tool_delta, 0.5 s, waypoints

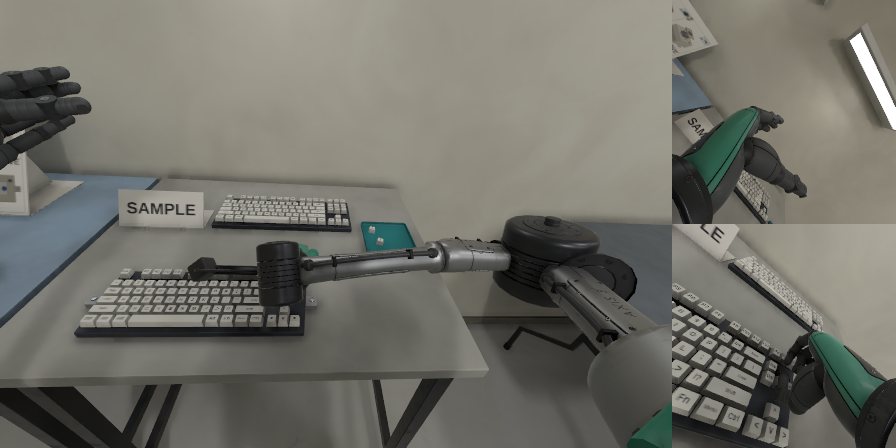R -62 400 355, 1 98 17, -2 -17 98, 7, tips 17 32 105, 18 64 108, 7 43 74, -9 41 66, -22 39 59. L -285 70 316, 73 -17 66, 68 6 -73, 96, tips 15 12 123, 21 -106 124, 4 -106 125, -13 -107 122, -28 -104 102. Camera 1247, 5 57 82, 100 -8 0

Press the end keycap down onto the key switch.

R500499512500500500504t502496503i500499500m500500500r500500500l501500500 L499499500500500500500
